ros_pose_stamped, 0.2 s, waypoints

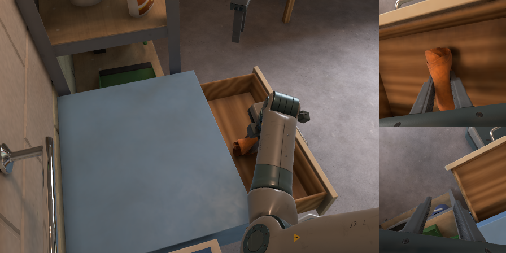R 555 -441 951, 0 0 -100, -1 100 0, 50. L 419 -149 784, 18 -25 -95, -56 77 -31, 29. Base. Camera 405 458 1604, 20 -58 -79, -94 -33 0
right_pose: {position: {x: 0.5548, y: -0.4411, z: 0.9511}, orientation: {x: 0.007, y: -1.000, z: 0.001, w: 0.000}}
right_gripper: {position: 0.0501}
left_pose: {position: {x: 0.4191, y: -0.1492, z: 0.7838}, orientation: {x: -0.308, y: 0.939, z: -0.147, w: 0.048}}
left_gripper: {position: 0.0294}
base: {forward: 0.0000, left: 0.0000, turn_left: 0.000}

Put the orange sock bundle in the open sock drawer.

right_pose: {position: {x: 0.5548, y: -0.4411, z: 0.9511}, orientation: {x: 0.007, y: -1.000, z: 0.000, w: 0.000}}
left_pose: {position: {x: 0.4312, y: -0.1652, z: 0.7649}, orientation: {x: -0.308, y: 0.938, z: -0.149, w: 0.049}}
left_gripper: {position: 0.0288}
base: {forward: 0.0001, left: -0.0001, turn_left: 0.000}
